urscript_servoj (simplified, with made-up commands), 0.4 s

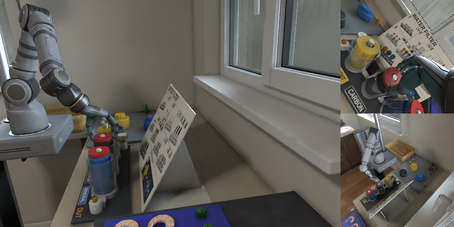R joints -2 20 -59 124 70 55 -117, 362 -219 152, 1 -1 -100, 96 26 1, 50, tips 13 8 105, 17 71 105, 3 71 105. Torso joints 562. Base. Camera 484 -1009 449, 12 95 -29, 99 -14 -5
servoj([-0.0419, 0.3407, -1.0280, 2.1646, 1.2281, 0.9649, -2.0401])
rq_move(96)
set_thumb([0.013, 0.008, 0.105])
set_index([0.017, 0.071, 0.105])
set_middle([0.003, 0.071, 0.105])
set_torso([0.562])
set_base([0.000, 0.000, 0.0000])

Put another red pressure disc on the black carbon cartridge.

servoj([-0.0389, 0.3438, -1.0246, 2.1670, 1.2346, 0.9640, -2.0468])
rq_move(78)
set_thumb([0.012, 0.005, 0.105])
set_index([0.017, 0.074, 0.105])
set_middle([0.003, 0.074, 0.105])
